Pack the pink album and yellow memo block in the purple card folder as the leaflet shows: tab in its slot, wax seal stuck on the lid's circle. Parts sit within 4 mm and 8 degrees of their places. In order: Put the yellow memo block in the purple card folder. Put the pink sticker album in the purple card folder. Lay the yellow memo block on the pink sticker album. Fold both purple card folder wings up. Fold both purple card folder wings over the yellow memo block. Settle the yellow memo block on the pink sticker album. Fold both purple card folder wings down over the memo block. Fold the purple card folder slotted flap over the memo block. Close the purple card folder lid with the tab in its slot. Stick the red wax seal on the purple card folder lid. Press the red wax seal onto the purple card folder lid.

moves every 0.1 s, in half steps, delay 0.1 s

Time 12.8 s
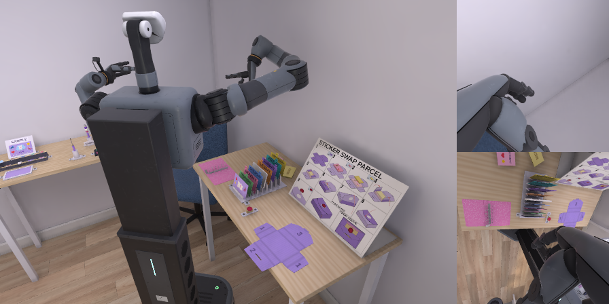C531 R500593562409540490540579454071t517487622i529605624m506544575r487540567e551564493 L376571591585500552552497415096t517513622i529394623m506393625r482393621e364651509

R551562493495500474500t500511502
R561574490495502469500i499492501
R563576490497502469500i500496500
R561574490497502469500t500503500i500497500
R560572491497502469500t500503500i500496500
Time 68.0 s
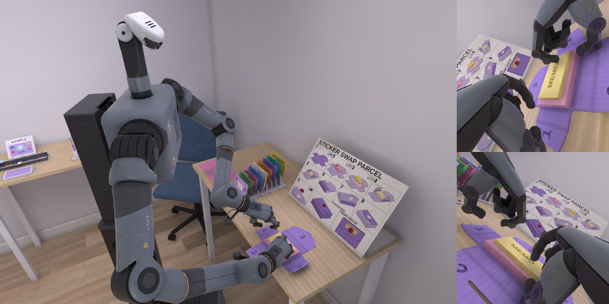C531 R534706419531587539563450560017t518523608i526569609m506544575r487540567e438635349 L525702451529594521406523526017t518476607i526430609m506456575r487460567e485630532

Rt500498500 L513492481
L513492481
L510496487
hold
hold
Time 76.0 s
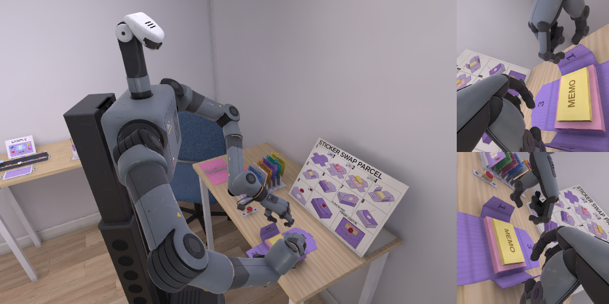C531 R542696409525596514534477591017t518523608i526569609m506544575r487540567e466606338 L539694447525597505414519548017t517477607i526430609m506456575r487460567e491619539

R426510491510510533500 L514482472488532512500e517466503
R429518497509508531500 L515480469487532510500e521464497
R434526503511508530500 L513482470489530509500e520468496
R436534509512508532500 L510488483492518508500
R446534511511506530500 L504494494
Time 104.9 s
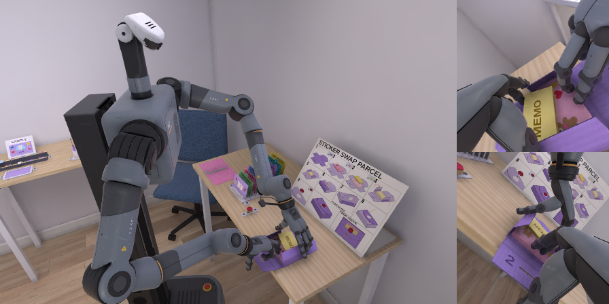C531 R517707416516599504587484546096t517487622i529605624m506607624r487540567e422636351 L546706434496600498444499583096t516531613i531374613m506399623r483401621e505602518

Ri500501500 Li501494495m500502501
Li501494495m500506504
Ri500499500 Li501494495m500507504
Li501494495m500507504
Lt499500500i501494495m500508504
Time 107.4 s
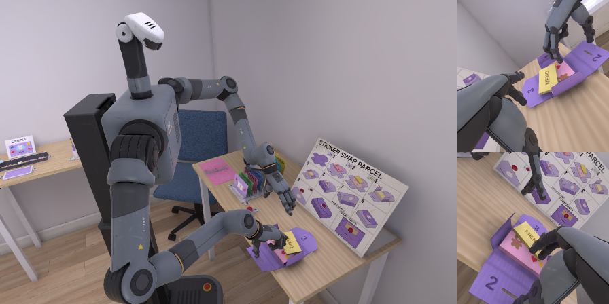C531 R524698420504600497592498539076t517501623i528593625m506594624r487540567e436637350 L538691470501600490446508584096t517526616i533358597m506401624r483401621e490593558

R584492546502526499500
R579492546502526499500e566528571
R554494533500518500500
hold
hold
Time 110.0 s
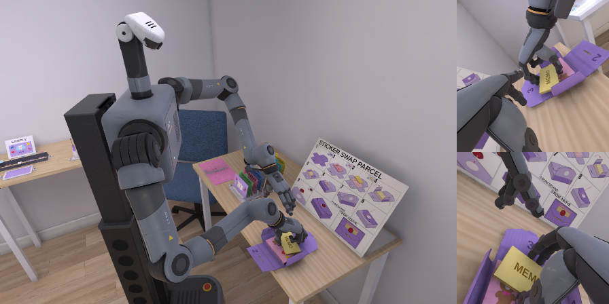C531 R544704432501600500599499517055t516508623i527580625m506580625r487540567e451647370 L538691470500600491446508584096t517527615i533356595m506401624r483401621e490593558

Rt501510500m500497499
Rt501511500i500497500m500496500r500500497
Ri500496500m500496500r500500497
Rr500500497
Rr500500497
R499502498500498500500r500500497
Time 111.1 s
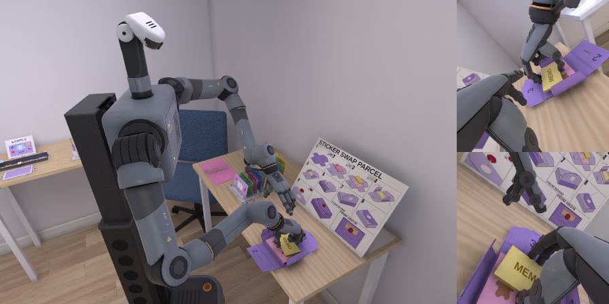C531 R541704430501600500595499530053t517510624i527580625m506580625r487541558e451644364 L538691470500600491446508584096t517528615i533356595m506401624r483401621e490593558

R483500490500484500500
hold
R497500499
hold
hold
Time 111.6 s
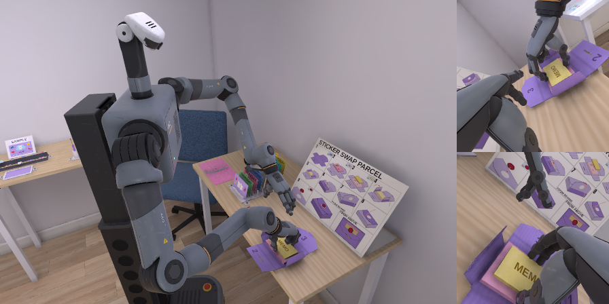C531 R538703428501600500591499542053t516510623i527580625m506580625r487542557e450641358 L538691470500600491446508584096t517528615i533356595m506401624r483401621e490593558

hold
hold
R499500498
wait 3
R500502500500498500500t500504500i500498500m500498500
Rt500499500i500499500m500499500
Ri500501500m500501500
R499500498t500499500i500502500m500502500
Rt500498500i500503500m500503500
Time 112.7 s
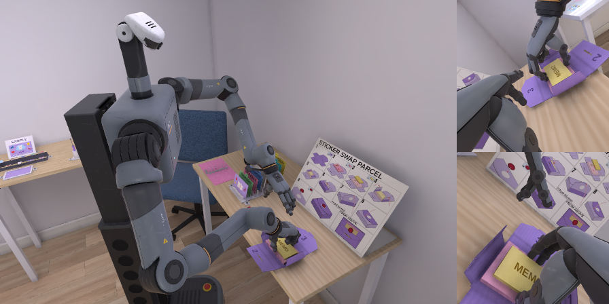C531 R538704428501600500590499543056t516508623i527581625m506581625r487542557e450641358 L538691470500600491446508584096t517528615i533356595m506401624r483401621e490593558

Rt500497500i500503500m500503500
Rt500493500i501509500m500509500r500499504
R500498500500498500500t500489500i501513500m500513500r500499505
Rt500486500i501513500m500516500r500499505
Rt501491500i501509500r500499506
R501502502i501505500r500499505
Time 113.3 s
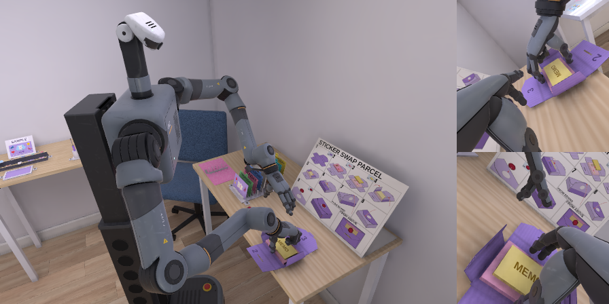C531 R538703428501600500590499544083t516496624i528596625m506596625r487541561e450640358 L538691470500600491447508584096t517528615i534356595m506401624r483401621e490593558

R501506502
R498510501
R500512500
R500512500
R500510500
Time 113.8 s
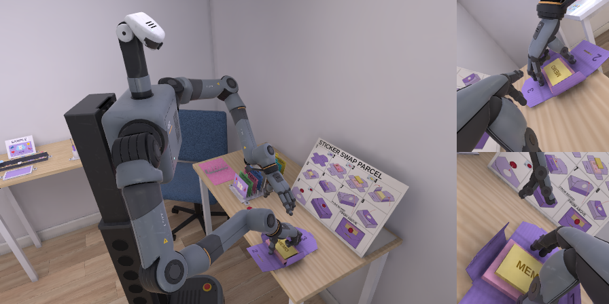C531 R538705428501600500590499544092t517493624i529601625m506601625r487540566e450641358 L538691470500600491446508584096t517528615i533356595m506401624r483401621e490593558

hold
hold
hold
Rt500506500i500497499m500496499
hold
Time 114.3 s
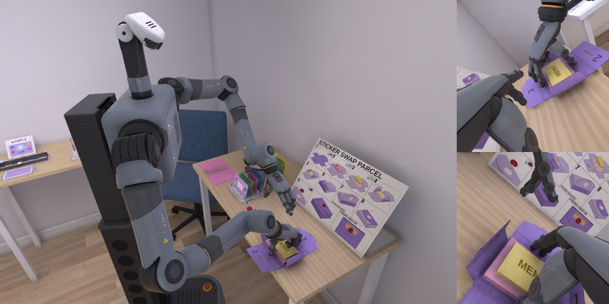C531 R538707428501600500590499544092t517493623i529601625m506601625r487540566e450641359 L538691470500600491446508584096t517528615i534356595m506401624r483401621e490593558

Ri500497499m500495500
Rt500505500i500495500m500494500
Rt500506500i499494500m500494500
Rt500506500i499494500m500495500
Rt500501500i499495500m500495500
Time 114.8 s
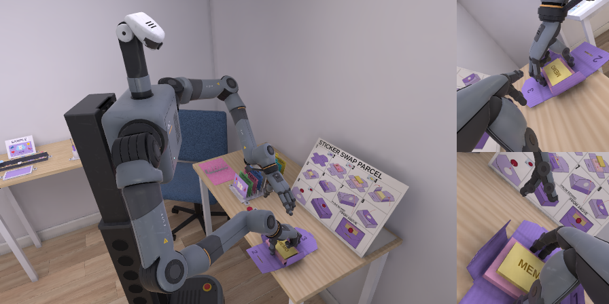C531 R538707428501600500590499544077t517499623i528593625m506593624r487540566e450641359 L538691470500600491446508584096t517528615i534356595m506401624r483401621e490593558

Rt500503500i500498500m500499500
Rt500508501i500497501m500498500r500500499
Rt500513501i500496501m500497500r500500497
Rt500514501i500495501m500495500
Ri500494500r500500497
Rr500500497
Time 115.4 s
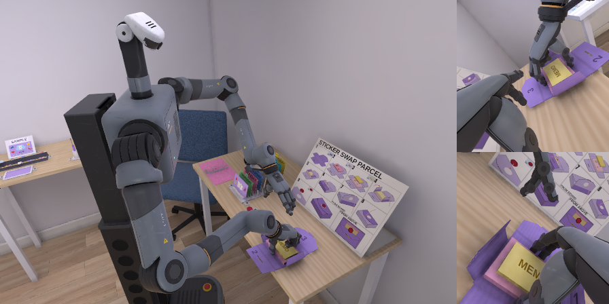C531 R537707428501600500590499544074t517502624i528592625m506592624r487540563e450641359 L538691470500600491447508584096t517528615i534356595m506401624r483401621e490593558

hold
Rr500500497
R500498500
R500496500t501512501r500501497
R499494498
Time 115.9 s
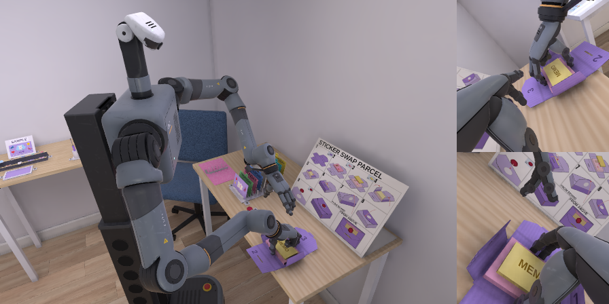C531 R537707428501600500590499544074t516502624i528591625m506592624r487540559e450641359 L538691470500600491446508584096t517528615i533356595m506401624r483401621e490593558

R497494497
R495498498r500501499
R495500498
R497502497
R497504499
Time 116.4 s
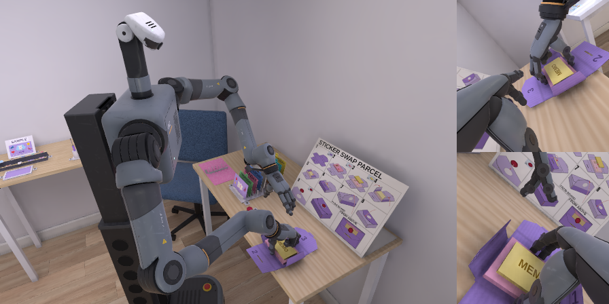C531 R537706427501600500590499544074t517502624i528592625m506592624r487542557e449641358 L538691470500600491446508584096t517528615i534356595m506401624r483401621e490593558

hold
R500502500
hold
hold
Rt502509500i500495500m500496500r500501499
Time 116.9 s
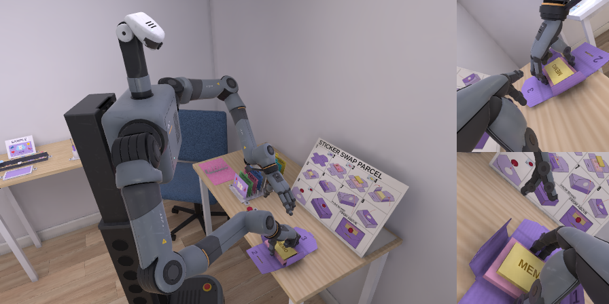C531 R537707427501600500590499544074t516501624i528591625m506592624r487542557e449641358 L538691470500600491446508584096t517528615i533356595m506401624r483401621e490593558

Rt501503500i500498500m500499500r500501500
R500502500t500499500i500501500m500501500r500499500
Rt500499500i500501500r500499501
Rt500498500i500502500m500502500
Rt500498500i500503500m500503500
Rt500494500i501507500m500506500r500500501
Rt500492499i501507500m500507500r500499505
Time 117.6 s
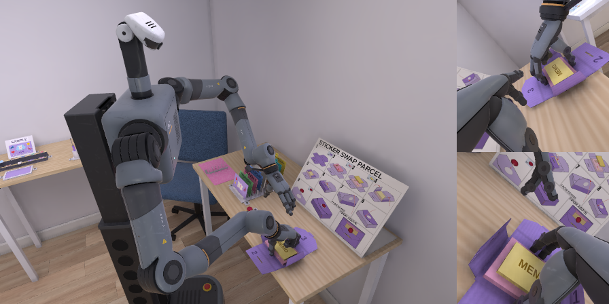C531 R537707427501600500590499544079t517499623i528594624m506594624r487542557e449641358 L538691470500600491446508584096t516529615i533356595m506401624r483401621e490593558

Rt500491499m500505500r500498506
Ri500501500r500499506
Rt501496498m500502500r500500504
Rt501499499r500500503
hold
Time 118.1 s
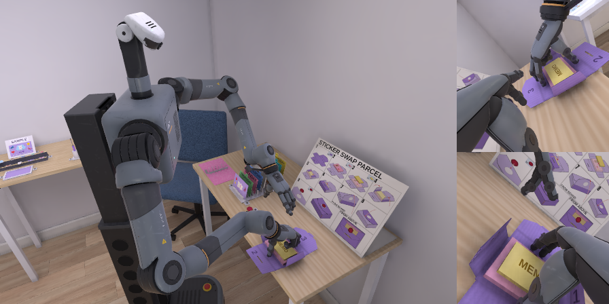C531 R536707427501600500590499544095t516489622i529601624m506600624r487540565e449641358 L538691470500600491447508584096t516529615i533356595m506401624r483401621e490593558

Rt500502501m500502500
R500492500
R494460496t500503501
R489434490503500497500t500503501m500499500 L500500496
R473446475512496488500 L502504471
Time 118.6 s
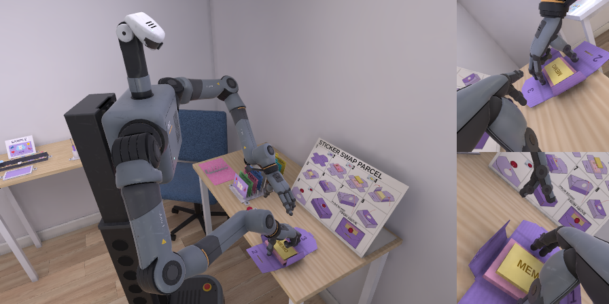C531 R536703427501600500590499544094t517491623i529601624m506602624r487540566e448640357 L538691470500600491446508584096t516529615i534356595m506401624r483401621e490593558

R457476458522492481500 L505506443e529512461
R450498446527492477500 L507508427e533516451
R449508444526492475500 L508508424e531518447
R449512448526490475500 L507508427
R450512452526490475500 L509508431
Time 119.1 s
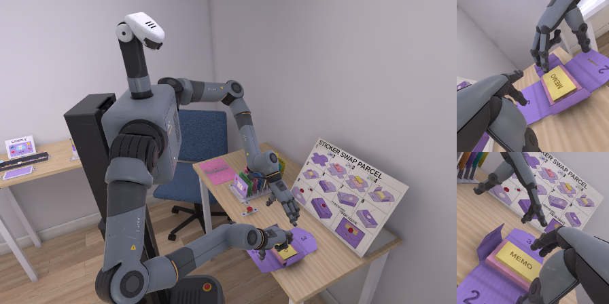C531 R526696417518597519585476546092t517493623i529601624m506601624r487540566e428632346 L539693455500600491447508584096t516529615i534356595m506401624r483401621e497596547

R450512452526490475500 L509508432
R449514448526490475500 L507508436
R450514446526490475500 L504504459
R451514448526492475500 L502502484
R451514449526492475500
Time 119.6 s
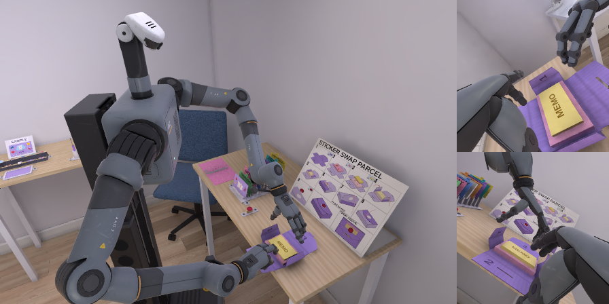C531 R514699404536583543572446544092t517493623i529601624m506601624r487540566e411626345 L541695439500600491447508584096t516529614i534356595m506401624r483401621e502600534

R454512455523492479500
R470508472516494486500
R488504488
R499502498
hold
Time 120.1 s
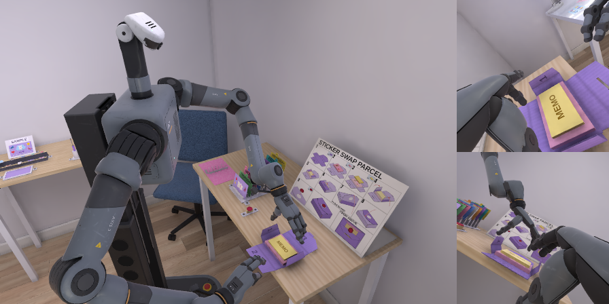C531 R505700395546568557559429538092t517493623i529601624m506601624r487540566e409625345 L541695439500600491446508584096t516529614i534356595m506401624r483401621e502601534

hold
hold
R498500501
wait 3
Rm500499500
Rt500499500i500501500m500486499
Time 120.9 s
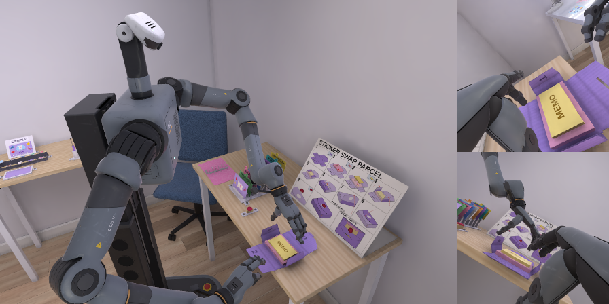C531 R505700396545568557560429538092t517493623i529601624m506601624r487540566e409625345 L541695439500600491446508584096t516529614i534356595m506401624r483401621e502601534

Rt500497499i500503500m500462486
Rt500495499i501504500m500449465
Rm500461454
Rt500497499
hold
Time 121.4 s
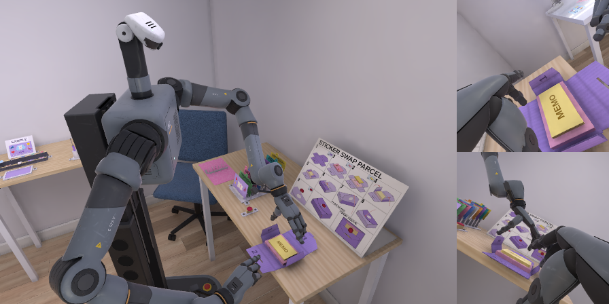C531 R505700396545568557560429538070t517488622i529604624m506546584r487540566e409625345 L541695439500600491446508584096t516529614i534356595m506401624r483401621e502601534

Rm500499496
hold
Rm500500499
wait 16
R501510502501500497500t500511502i500496501 L501524497497500497500
R501518502503500497500t500516501i499490501 L502546495494500496500
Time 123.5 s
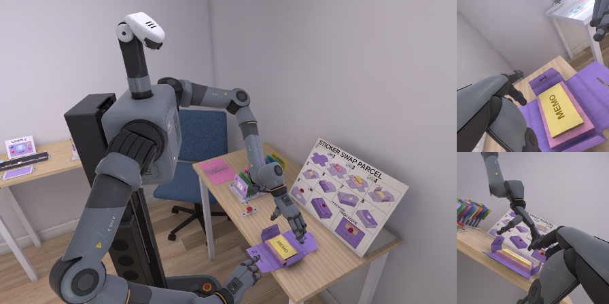C531 R505700396545568557559429538070t517488622i529603624m506544575r487540566e409625345 L541695438501600490447508584096t516529614i534356595m506401624r483401621e502601534

R503522503503500497500t500517496i499490500 L504542485
R503522503502500495500t500513491i499492499 L513524475500500500500
R503524501504500494500t500513485i499493493 L514514468507500506500
R503522501505500496500t500511488i499489487 L512510473516500511500
R503522501503500497500t500510493i499489485 L511510484515500509500
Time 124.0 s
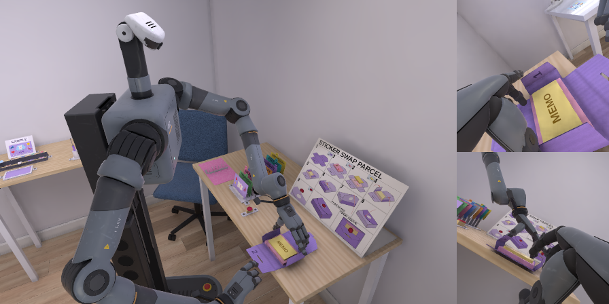C531 R506706396549564559556425535035t517513612i527586622m506544575r487540566e412631349 L543704433499600492447506584096t516529614i534356595m506401624r483401621e501608527

R503522501502500495500t500508498i499490490 L507514495511498506500t500503498
R501512502i499490496 L501512502i500497496
Rt500502499i500499500 Li501496494
Rt501510498i500493497m500500498r500500498 Li501496494m500500501
Rt500501500i500498499m500499500r500500501 Lt500502499i501496494m500501501
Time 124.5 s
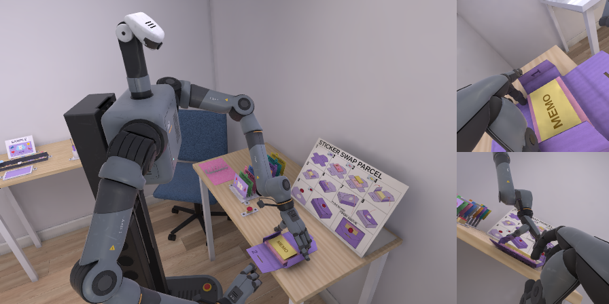C531 R506709396550562560554423534019t517523607i526573609m506544575r487540566e414634351 L544706432495600498446499584096t516531613i534353591m506400624r483401621e505602517

Rt500502499i499492497m500500499r500500499 Li500501500m500502502
Rt500495501i500500501m500500501r500500501 Li500503504m500503502
Rt500501500i500496500m500500499 Lt500503497i500504505m500503501
R502502499t500498501i500503502m500500501 Li500500501
Li501496494m500502499
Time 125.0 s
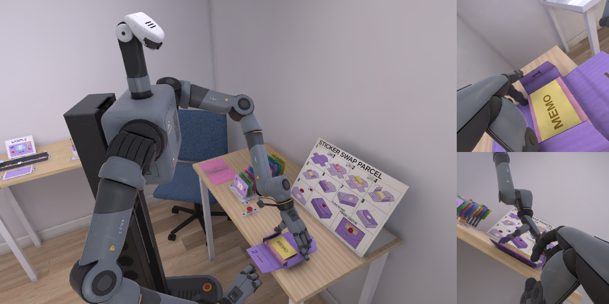C531 R506710396550562560554423534014t518525607i526567608m506544574r487540566e414634351 L544705432496600498446500584096t516532612i533356595m506401626r483401621e505602517

Lt500500501m500502498
Lt500497503i500501501
Lt500496503i499504506
Lt500498501i499506507m500501500
Lt500497501i499508510m500500502
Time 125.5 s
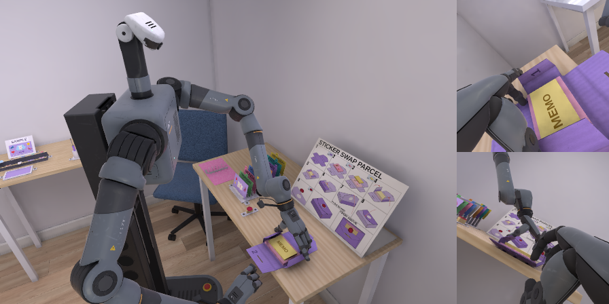C531 R506710396550562560554423534017t517523608i526570609m506544575r487540566e415634351 L544706432495600498446499584096t517530614i534355593m506401623r483401621e505602517

Li499507508m500500503
Lt500498501i499505506m500501503
Lt500501500i500504504m500500502
Lt500501500i500504504m500499501
Lm500497500
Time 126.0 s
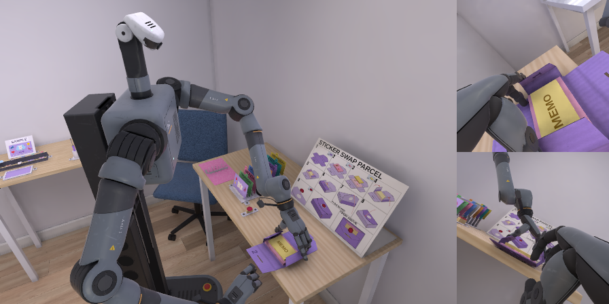C531 R506710396550562560554423534017t517523608i526570609m506544575r487540566e415634351 L544705432496600498446500584096t517528615i533363603m506402626r483401621e505602518

Lt500501500m500496498
Lt500503498m500495497
Lt499506496m500495496
L500504500
Lm500499500
